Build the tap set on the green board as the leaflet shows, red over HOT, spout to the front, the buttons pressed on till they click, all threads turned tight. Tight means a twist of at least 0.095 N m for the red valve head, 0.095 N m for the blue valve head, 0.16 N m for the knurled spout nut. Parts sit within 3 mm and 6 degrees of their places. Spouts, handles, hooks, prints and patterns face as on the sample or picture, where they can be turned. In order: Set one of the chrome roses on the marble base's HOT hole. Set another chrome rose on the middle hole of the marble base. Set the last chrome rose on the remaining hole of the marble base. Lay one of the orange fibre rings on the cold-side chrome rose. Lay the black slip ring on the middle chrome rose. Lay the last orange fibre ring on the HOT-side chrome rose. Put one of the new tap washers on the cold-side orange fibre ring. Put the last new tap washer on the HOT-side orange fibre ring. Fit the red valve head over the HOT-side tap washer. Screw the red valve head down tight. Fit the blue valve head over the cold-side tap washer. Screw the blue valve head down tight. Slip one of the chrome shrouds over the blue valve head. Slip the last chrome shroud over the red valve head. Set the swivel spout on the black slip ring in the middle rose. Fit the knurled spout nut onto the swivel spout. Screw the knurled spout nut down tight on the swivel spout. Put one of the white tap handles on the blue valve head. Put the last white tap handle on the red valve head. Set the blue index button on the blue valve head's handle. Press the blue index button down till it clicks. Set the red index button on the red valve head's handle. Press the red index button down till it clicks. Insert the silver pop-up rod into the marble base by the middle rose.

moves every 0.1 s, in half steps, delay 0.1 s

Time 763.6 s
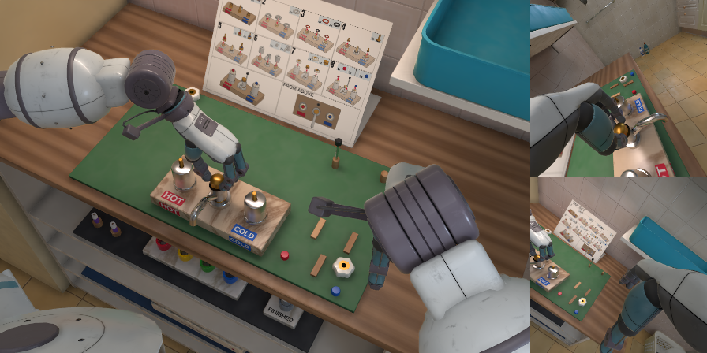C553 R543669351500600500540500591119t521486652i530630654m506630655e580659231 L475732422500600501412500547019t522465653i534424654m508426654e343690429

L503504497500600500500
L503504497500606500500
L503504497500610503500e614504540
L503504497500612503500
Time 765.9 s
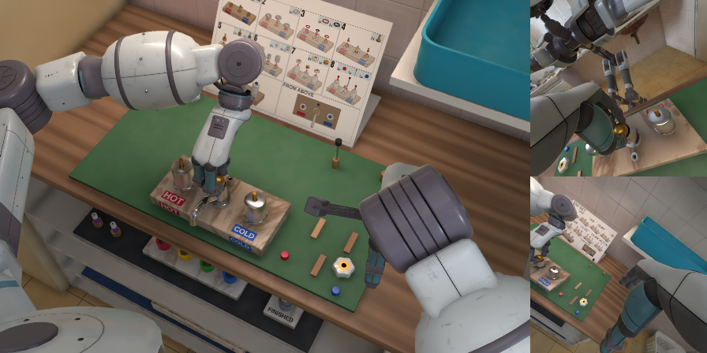C553 R540671352501600501539499592118t521489652i530627654m506628654e580660233 L475732422501600500538500592020t521465653i534423655m509425655e381691441

R435542534514468483500t500511500i500490500m500489500 L503504500500488500500i500499500m500499500
R424548538517460480500t500511500i500490500m500489500e507524523 L502500499500478500500t500501500m500499500
R419552540517456480500t500511500i500490500m500489500e506526529 L500498500500460500500t500501500i500499500m500498500
R417552541518454477500t500511500i500489500m500489500 L498496501500440500500t500505500i500494500m500493500
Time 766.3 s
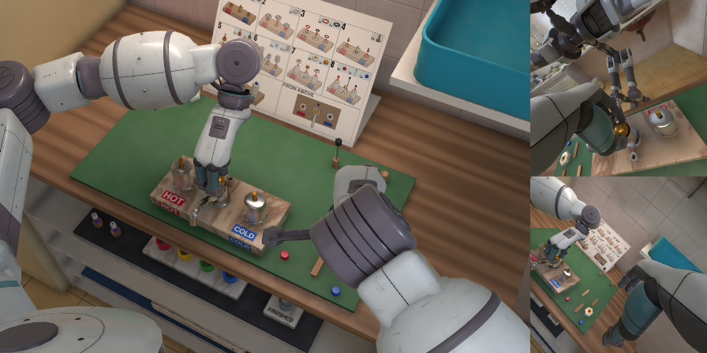C553 R527680360512598512514486598092t522502653i530614655m506614654e581664239 L476732422501600500527500596024t521467653i534421655m508424655e377691441

R419554540518454477500t500511500i500489500m500489500 L498496501500418500500t500507500i499491500m500490500
R419554540519454479500t500511500i500490500m500489500 L498498501499400498500t500504500i499493500e397492474
R420552539519456479500t500511500i500490500m500489500 L497500500499392498500t500501500i499497500
R420552539519456479500t500510500i500489500m500489500 L497498500499390498500t501498500
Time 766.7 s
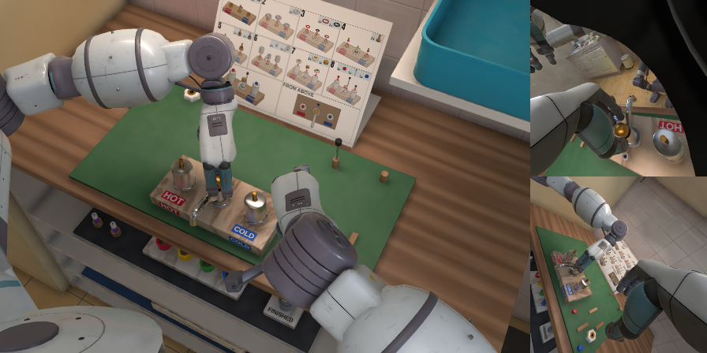C553 R510691369521593530479475594065t522515653i530601655m506601655e583672249 L476732422499600501465499594039t521473653i534413655m509414655e359690436

R424552538517456480500t500509500i500490500m500494500 L497500500497394497500i500501500
R432550537516458481500t500507500i500495500m500495500e499542545 L500498503499400496500
R437546534514462483500t500502500i500497500m500496500e496536545 L498500501499408496500t500499500
R442542531513466484500t500502500e495532544 L497500500500416497500
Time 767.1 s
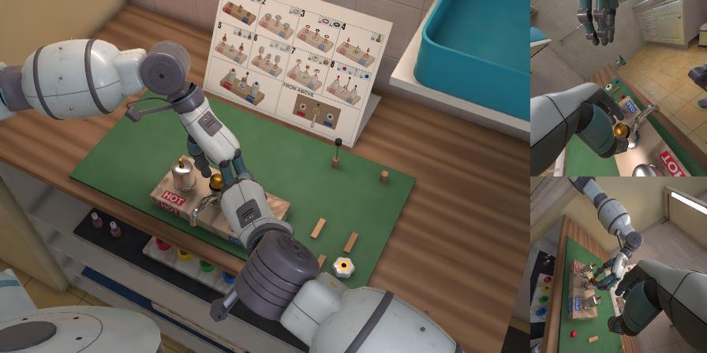C553 R495701378523585547447470580046t522525653i530591655m506592655e582681259 L476732422499600500411499545037t522471653i533414655m508413655e342690429

R445538528513468484500t500502499i500496499e494530542 L498498501500420497500
R445538528514468486500t499500500i500499500e492532540 L500500500500422497500
R446540529514468486500t500501500e493528538 L500500500500422497500
R446540529513468484500 L498500501500420500500
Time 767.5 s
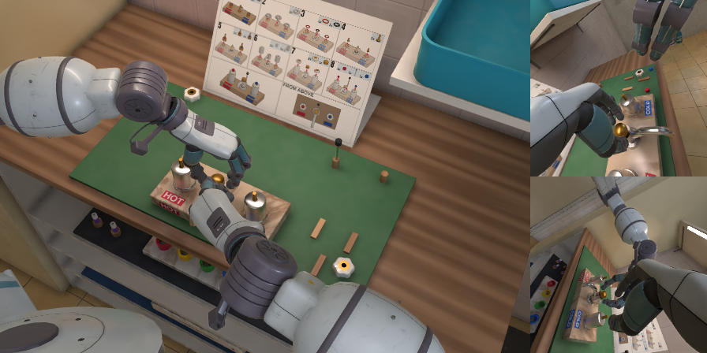C553 R482709384520577560427471562042t521526653i530588655m506589654e581687268 L475732422500600500401499489036t521470653i533414655m508413655e336689426

R446542529513466484500 L498500501500418500500
R444544529513466484500 L500500500502416499500e536494522
R448542528511468485500 L500500500503412500500
R454540526510472487500 L500502500501406502500
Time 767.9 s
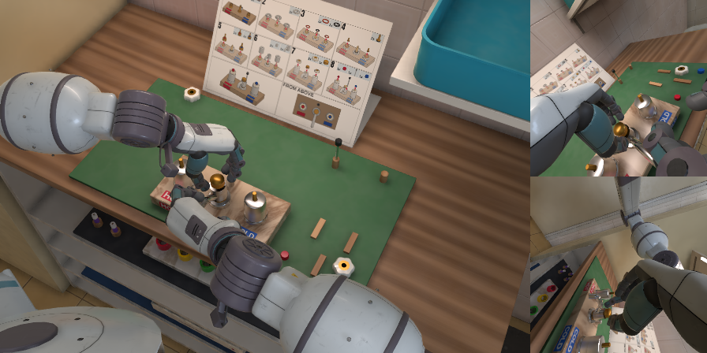C553 R472716390514570570413475542042t521527653i530589655m506589654e579690275 L475732422500600499420499441036t521470653i533414655m508413655e340689428

R464538520509478489500 L500504500501406502500
R482532510506488495500 L501502502503416503500e604496540
R495522504 L503502500503438503500
R500510500 L502500499503468503500
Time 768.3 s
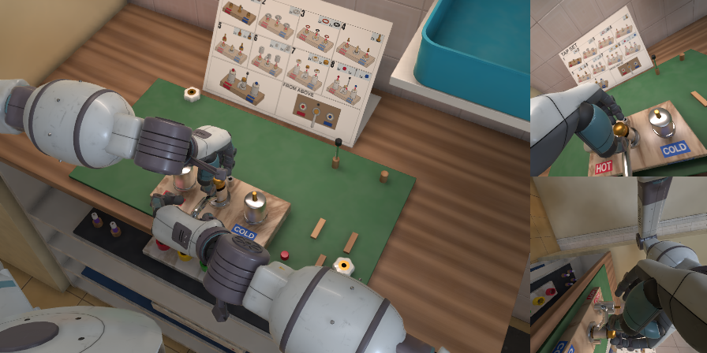C553 R464724395508564576406480527042t521527653i530589655m506589654e577694282 L475732423501600499477499403036t521470653i533414655m508413655e361688437

R499504498
hold
hold
L498500501t500498500i500503500m501503500
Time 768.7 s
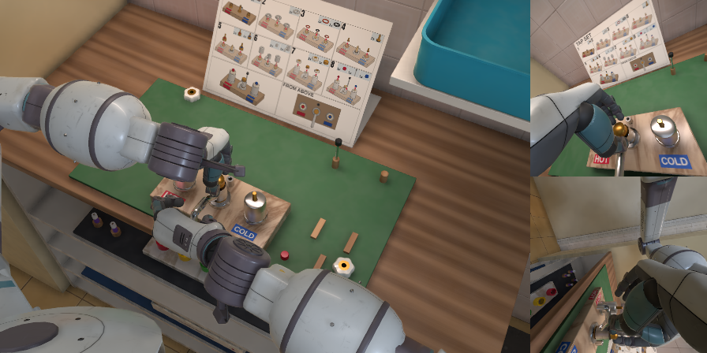C553 R464725395508565576406480527042t521527653i530589655m506589654e577694282 L475732423501600500485500401036t521470653i533414655m508413655e363688437

Lt500494500i500507500m501507500
L497500500500502500500t500491500i500510500m500510500
L497500500500504500500t500491500i500506500m500506500
L498500501500512500500t500502500i500505500m500506500
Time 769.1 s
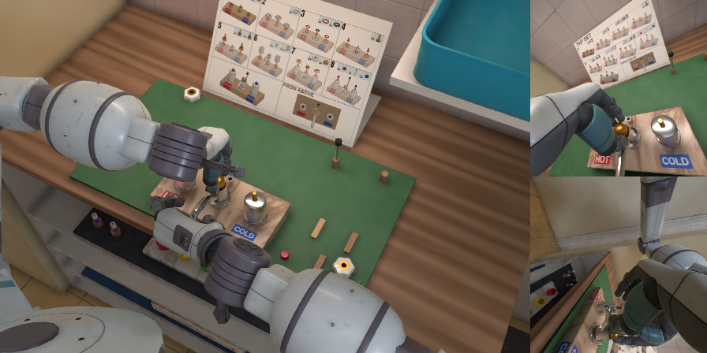C553 R464725395508565576406480527042t521527653i530589655m506589654e577694282 L475732423500600500484500401024t522466654i534421655m509421655e363688437

L498500501500522500500t500493497i499504498m500502498
L498502501500540500500t501484495i499508497m499506497
L500502500500558500500t502476493i498510496m499508496
L500498500499576498500e409496464
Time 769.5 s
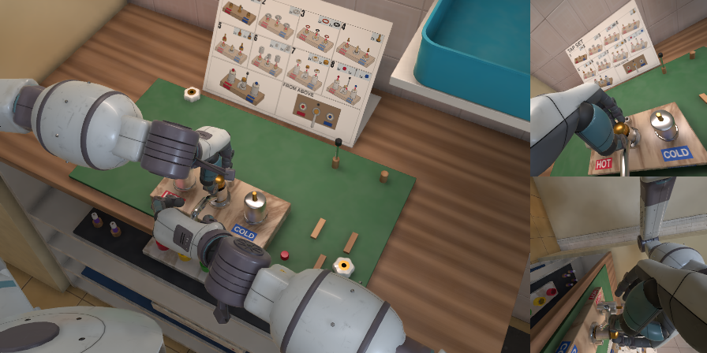C553 R464725395508565576406480527042t521527653i530589655m506589654e577694282 L475733423500600500463500407020t522464653i534423654m509424653e354689434

L498498501499590498500i498512497m500508497
L498498501500592497500
L498498501499586496500i499513496
L501498502497582497500
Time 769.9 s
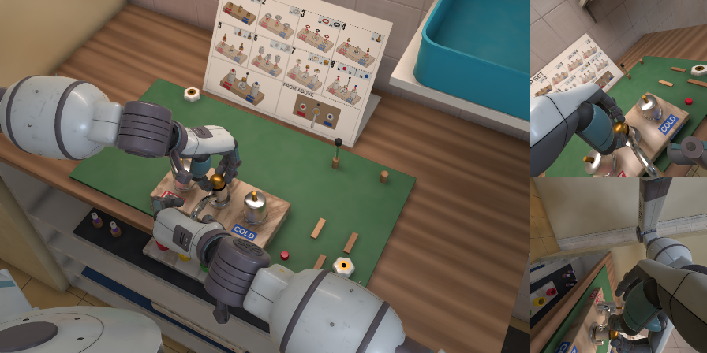C553 R464725395508565576406480527042t521527653i530589655m506589654e577694282 L475733422499600501416499446019t522463653i534422655m509424654e338688427

L500498500499582498500
L500498500499580498500
L500498500499578498500
L502498499499580498500
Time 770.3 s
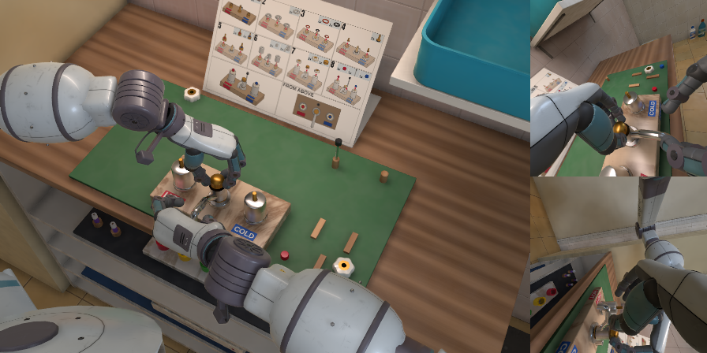C553 R464725395508565576406480527042t521527653i530589655m506589654e577694282 L475733423499600500400499501019t521463653i535423655m509424654e336689426

L502498499499582498500e536500522
L502498499500586500500
L502496499500592500500
L499498498500600500500e586502537
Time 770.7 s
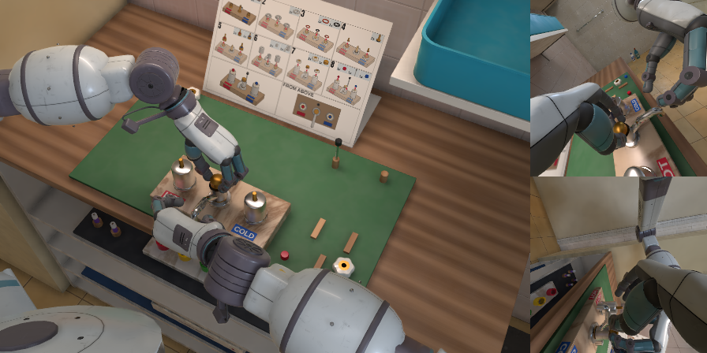C553 R464725395508565576406480527042t521527653i530589655m506589654e577694282 L475733423501600500419500559019t521463653i535423655m509424654e347690431

L499498498501606502500
L500498497501608502500
L500498497503610503500e618504534
L500498500503604503500t505478493i497512496m499509496
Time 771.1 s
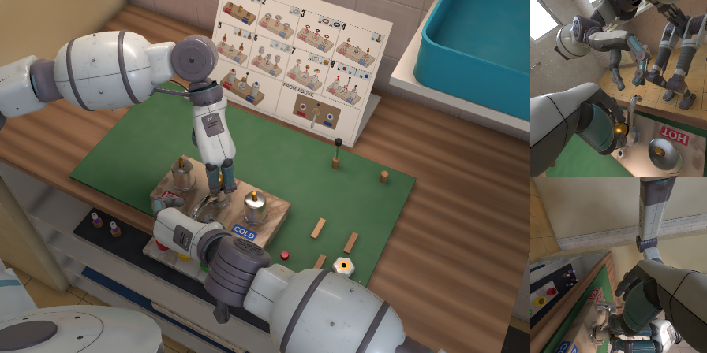C553 R464725395508565576406480527042t521527653i530589655m506589654e577694282 L475733423502600499482501598019t520463653i534423654m509424654e368691439

L500498500503586503500e588496517
L499498498503562503500
L497498500503532503500
hold
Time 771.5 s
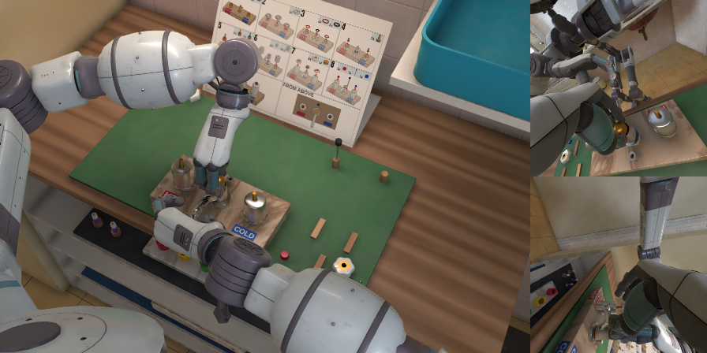C553 R464725395508565576406480527042t521527653i530589655m506589654e577694282 L475733422501600499538501593019t522463653i533423655m508425654e381691441

hold
R500504506 Lt503481495i498511497m500507498
R502510512 Lt501492498i499505499m500503499
R503516516 L498498501502496499500t500501500i500499500m500499500
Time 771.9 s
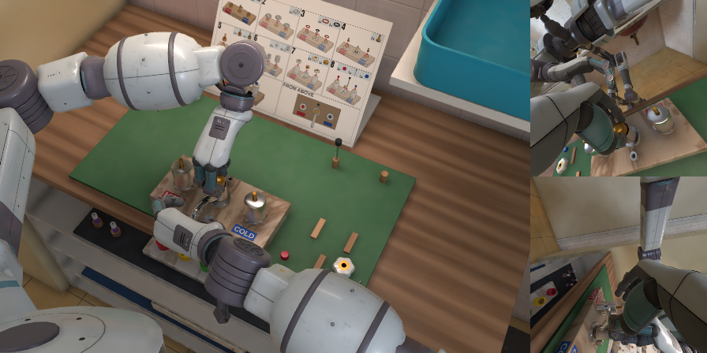C553 R464726396508565576406480527042t521527653i530589655m506589654e577695282 L475733422500600499539501592020t522464653i533423655m508424654e381691441

R504518517 L498498501502494499500
R503518519 L498498501501486502500
R503518519 L498496501501476502500t501500500i500499500m500499500
R502518521 L498496501500460500500t500502500i500498500m500498500
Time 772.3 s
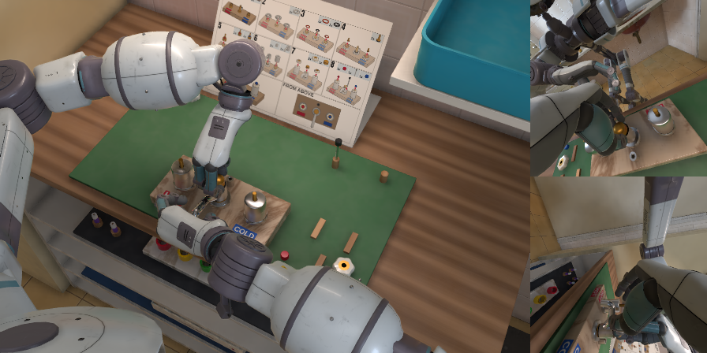C553 R465729399508565576406480527042t521527653i530589655m506589654e576697284 L475733422500600500533500595023t521465653i533421655m508422654e379691441

R501518520 L500496500499440498500t500506500i500493500m500493500e441494489
R500514516 L499496498499418498500t500507500i500493499m500491499
R501508510 L497498500500400500500t500504500i500495500m500493500
L497500500499390498500t500501500m501497500
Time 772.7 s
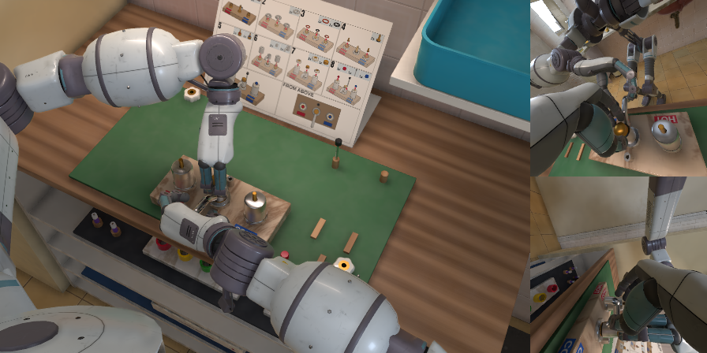C553 R466733403508565576406480527042t521527653i530589655m506589654e575699286 L475732422499600500485500599036t521471653i533414654m508415654e364690438

R500500500 L498500501499388498500t500499500e383492460
R500500500 L498500501499394498500
L500500500499400496500m500501500
L500500500499408496500
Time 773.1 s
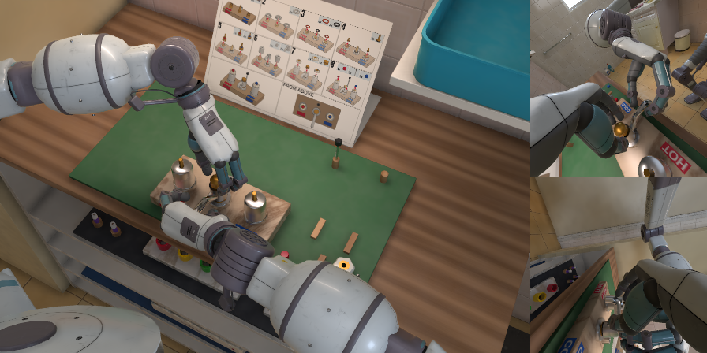C553 R466733404508565576406480527042t521527653i530589655m506589654e575699286 L475732423498600500420499560037t521471653i533413655m509413654e344689430

L497500500500416497500
L499500498500420497500
L499502498500420497500
L500502500502420499500
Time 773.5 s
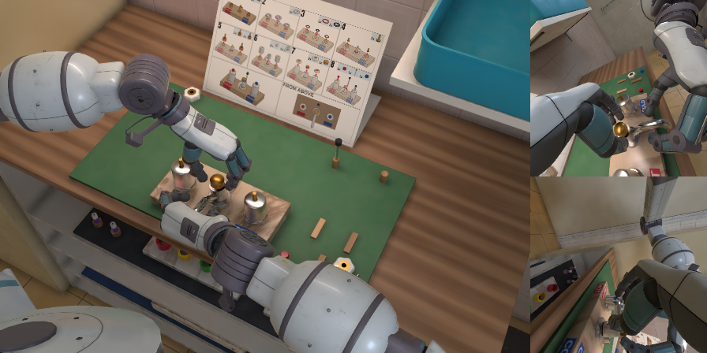C553 R466733404508565576406480527042t521527653i530589655m506589654e575699286 L475732423499600499400499502036t521471653i533413655m509414654e336689426

L500500500502420499500
L500500500502420499500
L500500500500416500500e538494523
L500502500501412502500
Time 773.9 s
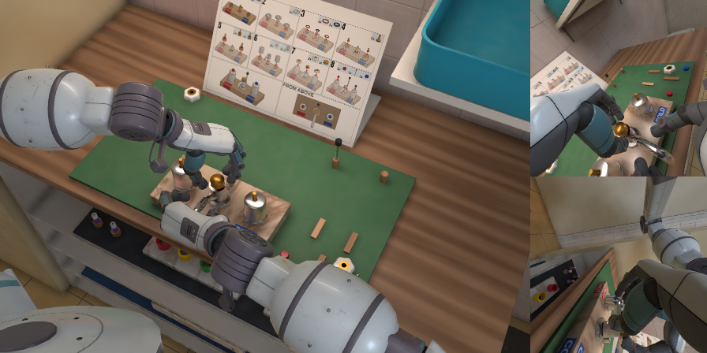C553 R466733404508565576406480527042t521527653i530589655m506589654e575699286 L475732423500600499415500447036t521471653i533413655m509414654e339688428

L502502499501406502500
L502504499501406502500e603492544
L502504499503416503500
L501502502503438503500
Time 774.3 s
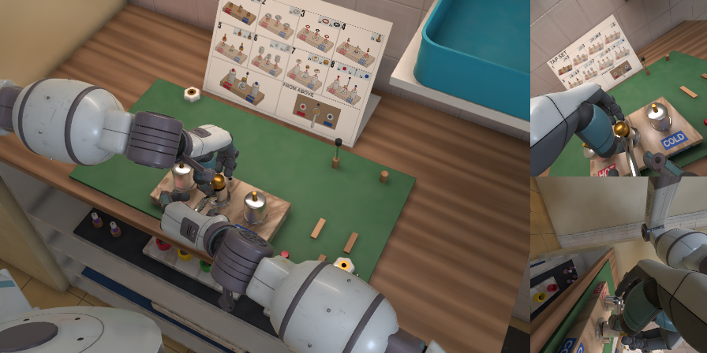C553 R466733404508565576406480527042t521527653i530589655m506589654e575699286 L475732423501600498466499406036t521471653i533413655m509414654e357687435

L500502500503468503500
hold
L499500498501498502500
hold
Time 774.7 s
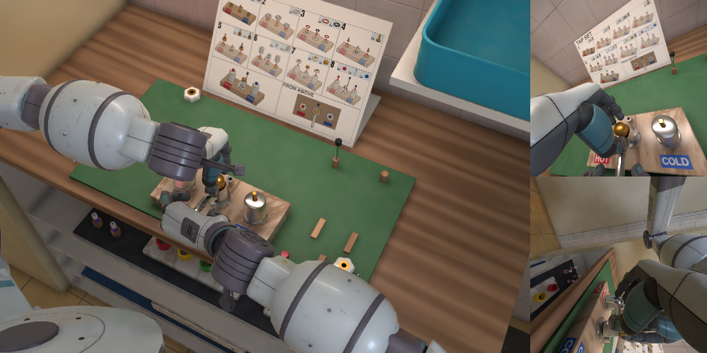C553 R466733404508565576406480527042t521527653i530589655m506589654e575699286 L474733423501600500486500401036t521471653i533413655m509414654e363687437

hold
hold
L501500502i500502500
L503500500500502500500t500496500i500505500m500504500
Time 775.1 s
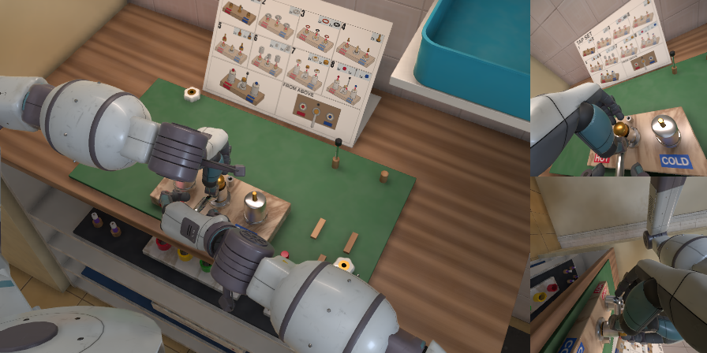C553 R466733404508565576406480527042t521527653i530589655m506589654e575699286 L475733423500600500487500401036t521471653i533413655m509414654e363687437

L503500500t500493500i500509500m500508500
L501500502500504500500t500490500i500506500m500510500
L500500500500512500500t500495500i500506499m500505500
L500500500500522500500t500500499i500502500m500501500
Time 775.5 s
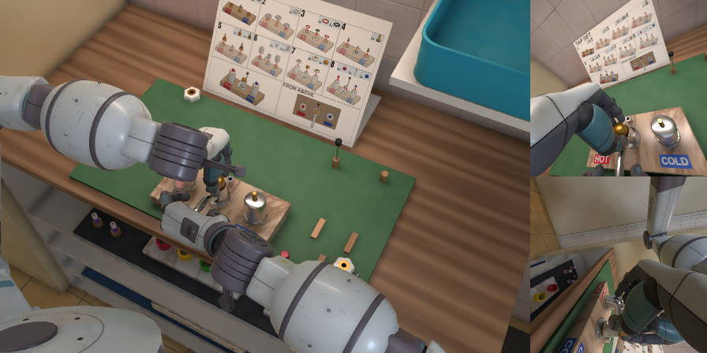C553 R466733404508565576406480527042t521527653i530589655m506589654e575699286 L475733423500600500484500401024t521466654i534421655m509422654e362687437

L500500503500540500500t501492498i500505499m500502499
L500500503500558500500t501483495i499508498m499507497
L498500501500578497500t502476493i498510497m499509496
L498498501500590497500t501477493
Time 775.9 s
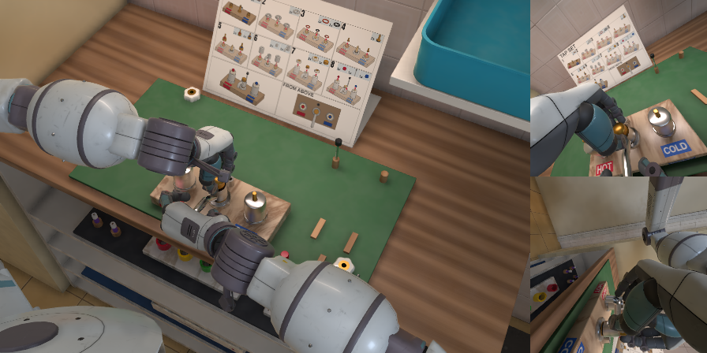C553 R466733404508565576406480527042t521527653i530589655m506589654e575699286 L475733422499600500452499412020t522465653i534424654m509424654e349688433

L498498501500590497500t501477493i498511496m500509496
L500498503499586496500
L500498503497584497500
L500496503499582498500
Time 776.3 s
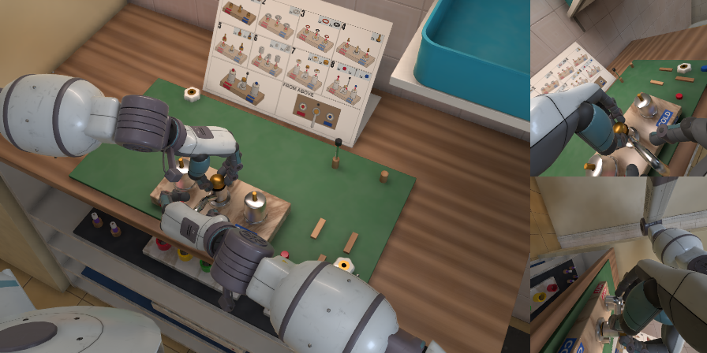C553 R466733404508565576406480527042t521527653i530589655m506589654e575699286 L475733422499600500409499458019t522464653i533424654m509424653e337689426

L501496502499580498500
L503496503497580497500e508496506
L503496503497580497500
L501496502500580497500
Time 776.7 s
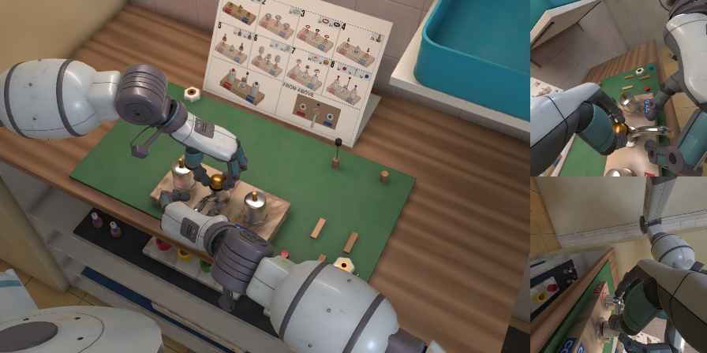C553 R466733404508565576406480527042t521527653i530589655m506589654e575699286 L475733422500600500401500516019t523464653i533424654m509424653e338689427

L501496502500586500500
L504496502500594500500e575500536
L504496502500600500500t499479493
L504496502500606500500
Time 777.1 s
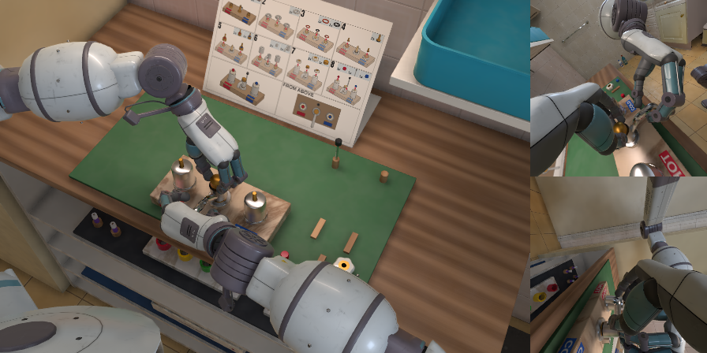C553 R465733404508565576406480527042t521527653i530589655m506589654e575699286 L475733423501600500431500572019t523463653i533423654m509424654e351690433

L503496500500610503500e613504538
L503496500501612502500
L504496502501606502500e611498527
L503496500501588502500
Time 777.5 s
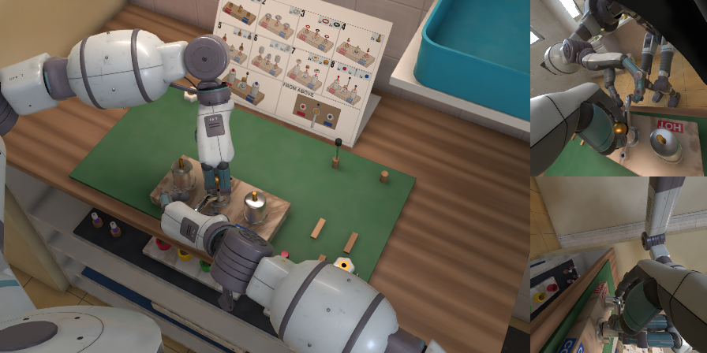C553 R466733404508565576406480527042t521527653i530589655m506589654e575699286 L475733423502600500502500600019t522463652i534423654m509423654e373691440

L503496500503564503500
L503496500503532503500
hold
L503496500501502502500
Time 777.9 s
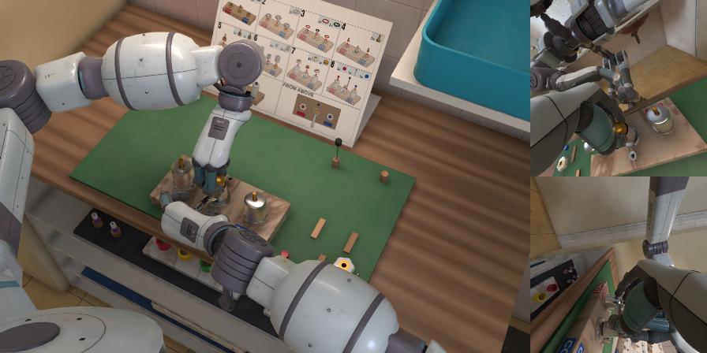C553 R466733404508565576406480527042t521527653i530589655m506589654e575699286 L475733423501600500539500592019t522463652i534423654m509423654e381691441

hold
hold
L500500500500500500500
hold
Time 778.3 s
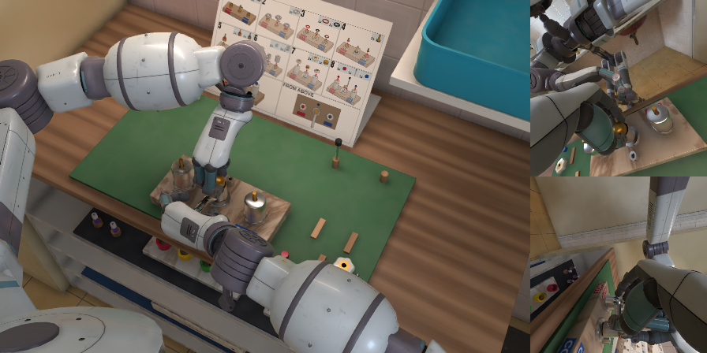C553 R466733404508565576406480527042t521527653i530589655m506589654e575699286 L475733423500600500540500592019t522463652i534423654m509423654e381691441

hold
hold
L500500500
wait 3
Rt500501500i500498500m500499500 L503498500t500484496i499510497m499509497
Rt500504500i500494500m500495500 L503496500500498500500t500494499i500504499m500503499
Rt500508500 L503496500t500501500i499500500m501500500
Rt500504500i500494500m500495500 L503496500500496500500i499499500m500499500
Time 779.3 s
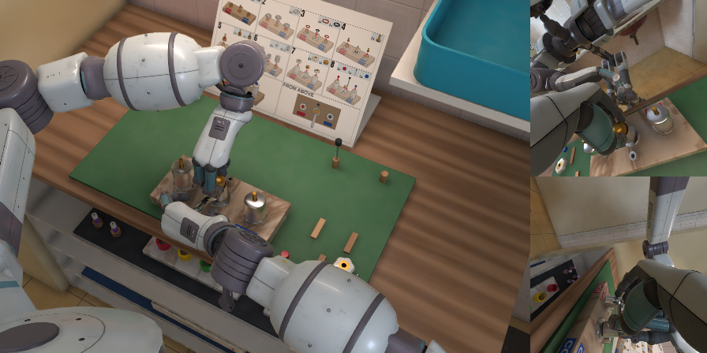C553 R465733404508565576406480527037t521529653i530586655m506587655e575699286 L475733423500600499539501592021t521464653i534423655m509422654e381691441

Rt500504500i500495500m500495500 L503496500500488500500t500501500
Rt500503500m500495500 L501496502500476500500i500500499m500499500
L500496500500460500500t500502499i500499499m500498499
R500500500500502500500t500501500i500497500m500499500 L500494500500440500500t500505500i500494500m500493500
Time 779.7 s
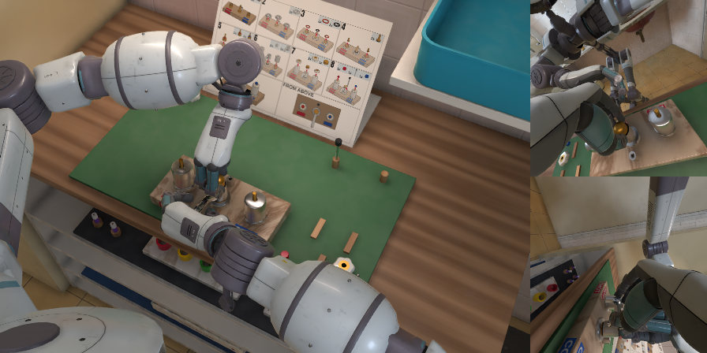C553 R466733404508565576406480527025t522534653i530580655m506580655e575699286 L476733423500600500527500596024t522465653i534420655m509421654e378691441

Rt500507498i500494498m500498499 L500496500499418498500t500505500i500493500e415494483
Rt500502500i500500499m500499500 L498498501499400498500i500494500
Ri500502500 L496500501499390498500i500498500
L497500500499390498500
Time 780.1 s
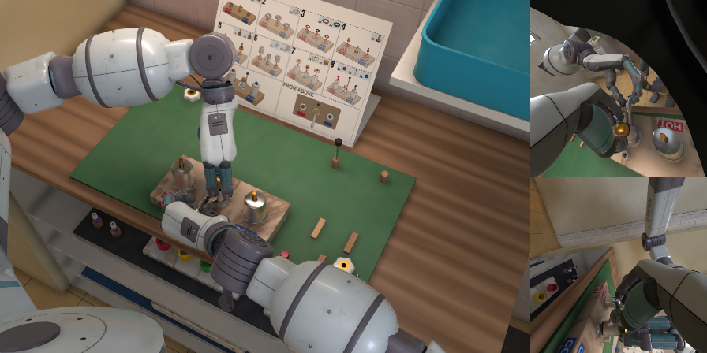C553 R466733404508565576406480527019t522538652i530577654m506579654e575700286 L476732423499600500466499594036t521470653i534413654m509414654e359691436

Rm500501500 L497500500499396498500i500501500e396490460
R500500500 L499500498500400497500
L499500498499408496500
L497500500499416496500
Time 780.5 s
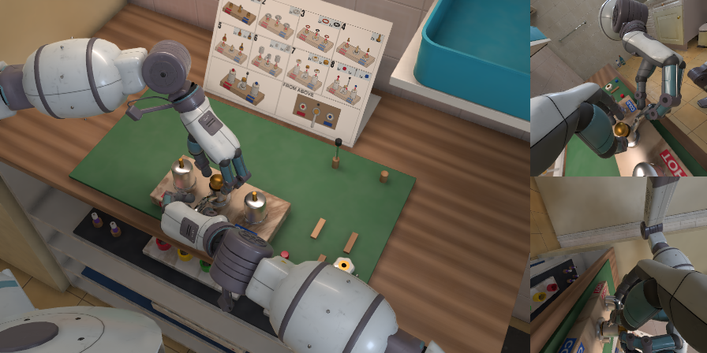C553 R466733404508565576406480527022t522537653i530579655m506579654e575700286 L476732423498600500411499545036t521470653i534414654m509414654e342689429

L497500500500420497500
L499502498502422499500
L499502498502422499500
L500502500500420500500
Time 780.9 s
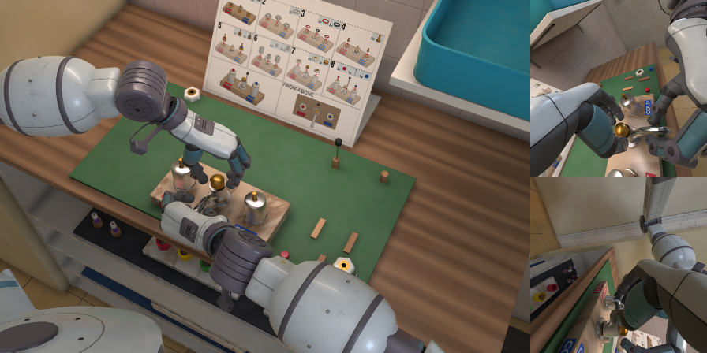C553 R466733404508565576406480527022t522537653i530579655m506580654e575700286 L475732423499600499401499489036t521470653i534414654m509414654e336689426

L500502500500418500500
L500500500500416500500e539494522
L500500500503412500500
L500502500503406503500
